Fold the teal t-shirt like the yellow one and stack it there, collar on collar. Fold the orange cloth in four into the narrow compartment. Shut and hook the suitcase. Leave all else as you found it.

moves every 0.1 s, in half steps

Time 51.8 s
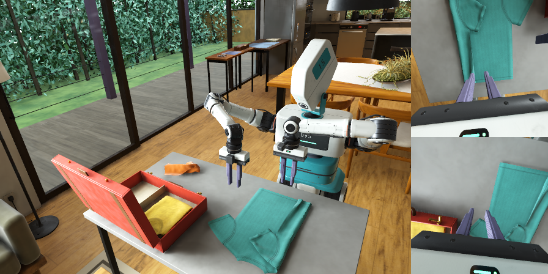C527 R517694511498600495583499444034e501619588 L574685500497600496417500556029e643612468

R453522444499500503500 L478518547505500497500
R454522442498500504500 L478518547503500498500
R454522442 L479518549503500498500
R452524443497500502500e506512454 L479518549503500498500
R452524443 L478520547504500500500
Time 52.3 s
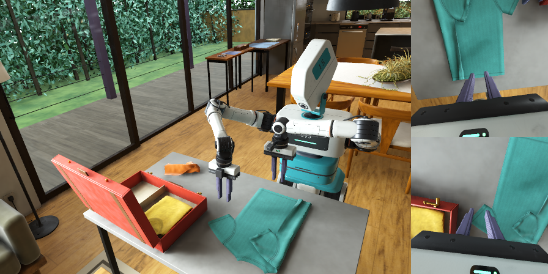C527 R504701495496600494583500444034e502623575 L568691513500600499417501556029e632614473

R454522442497502502500 L477524543504500500500
R455526443 L476530537
R467544459497500502500 L475536535e464508525
R482560476 L474536533
R490556488 L475536532
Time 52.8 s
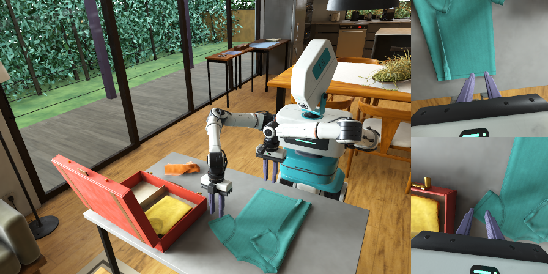C527 R495713484495600493583500444034e503631563 L561700523501600500417500556029e621617479

R495542492 L475538532
R497522495 L475538532
R499506498 L476538529
L482542523
L489544516
